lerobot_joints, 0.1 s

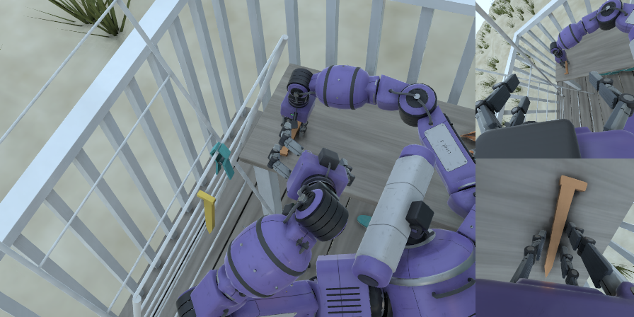R joints 144 39 -96 60 -75 76 -84, 806 54 644, 9 8 -99, 70 70 12, 36. L joints 75 129 56 114 124 -93 20, 392 167 1151, 81 -28 -51, -52 -74 -42, 128. Torso joints 79. Camera -161 396 2054, 55 -7 -83, -33 -93 -14
{"right_j1.pos": 144.3, "right_j2.pos": 38.9, "right_j3.pos": -95.9, "right_j4.pos": 60.4, "right_j5.pos": -74.7, "right_j6.pos": 76.0, "right_j7.pos": -84.3, "right_grip.pos": 28, "left_j1.pos": 75.4, "left_j2.pos": 128.9, "left_j3.pos": 55.9, "left_j4.pos": 113.6, "left_j5.pos": 123.9, "left_j6.pos": -93.1, "left_j7.pos": 20.5, "left_grip.pos": 100, "t1.pos": 78.6}

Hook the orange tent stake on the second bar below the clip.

{"right_j1.pos": 144.2, "right_j2.pos": 38.9, "right_j3.pos": -95.9, "right_j4.pos": 60.4, "right_j5.pos": -74.8, "right_j6.pos": 75.9, "right_j7.pos": -84.3, "right_grip.pos": 11, "left_j1.pos": 75.4, "left_j2.pos": 128.9, "left_j3.pos": 55.9, "left_j4.pos": 113.6, "left_j5.pos": 123.9, "left_j6.pos": -93.0, "left_j7.pos": 20.5, "left_grip.pos": 100, "t1.pos": 78.4}
